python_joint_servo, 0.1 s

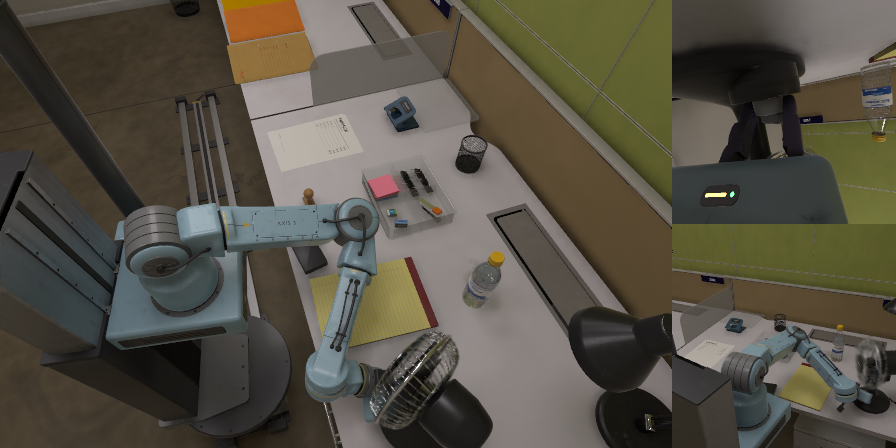R joints -11 100 -66 122 21 -119 108, 503 -265 51, 79 -8 -61, 10 99 1, 31. Torso joints 588. Base. Camera 362 -474 1000, 6 58 -81, 99 -14 -3
arm.servo_j([-0.200, 1.753, -1.152, 2.135, 0.366, -2.084, 1.880])
arm.gripper.move(0.031)
torso.move(0.588)
base.move(0.000, 0.000, 0.000)

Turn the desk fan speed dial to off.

arm.servo_j([-0.196, 1.751, -1.153, 2.129, 0.366, -2.080, 1.884])
arm.gripper.move(0.021)
